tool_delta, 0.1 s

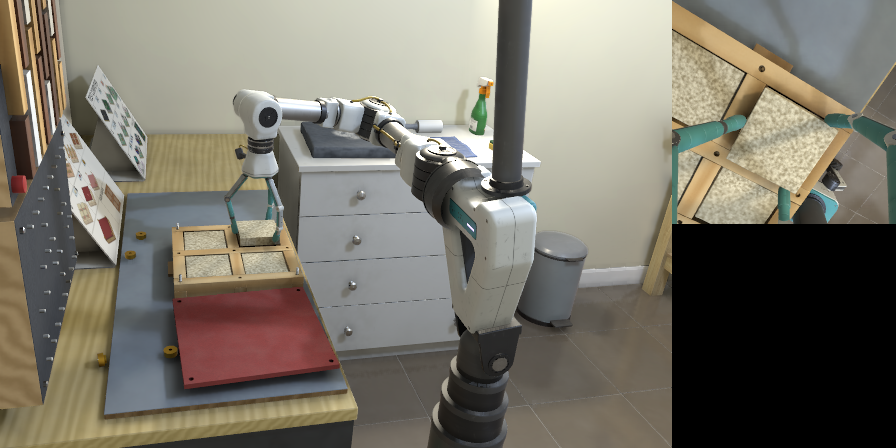R -140 703 1433, 0 100 0, 97 0 25, 105, tips 0 -56 200, 51 31 200, -53 31 199. Base. Camera 784, 3 43 90, 100 -7 0

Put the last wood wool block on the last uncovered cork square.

R500500509500500500485t500503500i487496500m513497500 B500500500
